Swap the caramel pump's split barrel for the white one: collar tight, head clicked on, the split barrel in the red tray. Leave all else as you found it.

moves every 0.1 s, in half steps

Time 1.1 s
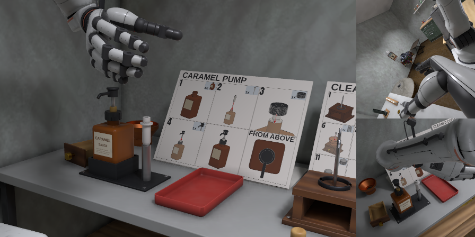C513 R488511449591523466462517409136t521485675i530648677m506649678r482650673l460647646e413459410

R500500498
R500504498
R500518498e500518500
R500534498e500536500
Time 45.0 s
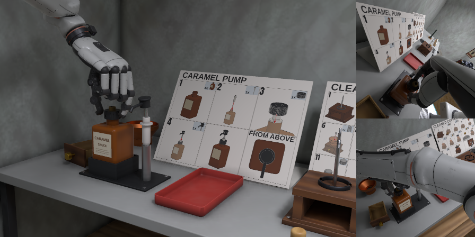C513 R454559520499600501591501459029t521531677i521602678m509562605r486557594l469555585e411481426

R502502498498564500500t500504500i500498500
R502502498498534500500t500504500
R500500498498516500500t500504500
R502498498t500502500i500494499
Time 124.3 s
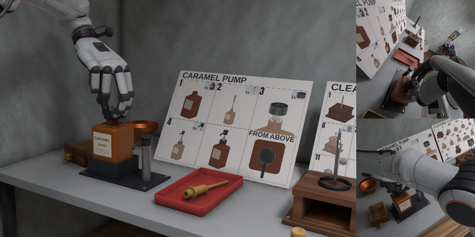C513 R454559520500600499573500431036t524539676i534597678m508596677r486561580l469559572e413487437

R498498500502486500500t500499500i500501500m500501500
R498496498500456500500t500498500i500501500m500501500
R498496498500424500500t500497500i500501500m500501500
R497496497502408500500t499492500i499506500m500507500r500499502l500499502
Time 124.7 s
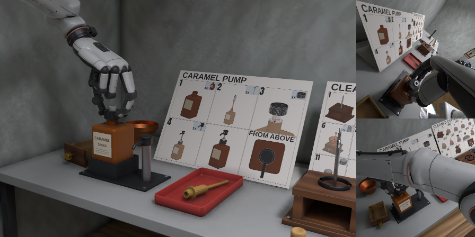C513 R454559520500600499594500466042t523536676i534600678m508600678r486561580l469559572e411482428

R498496498502404500500t499492501i499506500m501508500r500500505l501496504
R499496496502402498500t499494501i500504500r500499506l501498507
R501494496504404499500m501500500r500495507l501499504
R501494496504412499500t499499500i500499500m500498500r500496506l501500503
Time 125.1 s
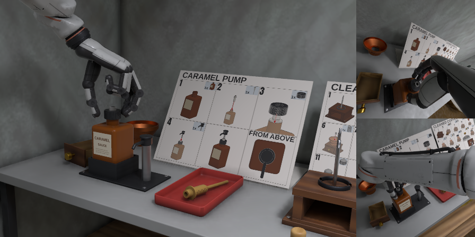C513 R454559520500600498595501530056t522529677i534605678m509606678r486558587l469556578e410476406

R501494494504422501500r500499506l501500502
R501496494504430501500l500500502
R503496497504442499500r500500503l500500502
R503498497504450499500l500500502
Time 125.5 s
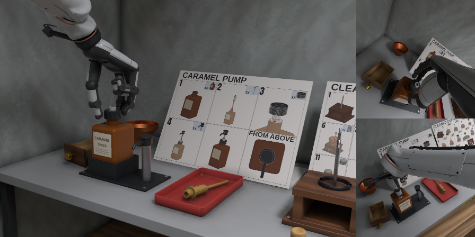C513 R453559520500600499563500578054t521529677i533604678m509605678r486557593l469556581e408475395

R503498497502452500500r500500501l501500502
R505498497502454500500l501500502
R505498497502454500500l501500502
R503498497502454502500
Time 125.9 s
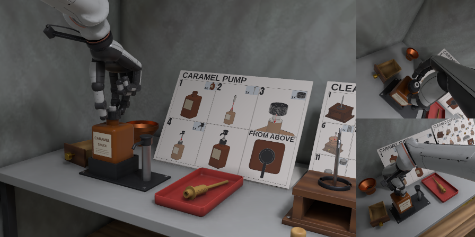C513 R454559519501600500532500595054t521529677i533604678m509605678r486557594l470556584e408475393

R502498498502454502500
R504498499500454502500
R504500499500452502500
R502500498502448502500
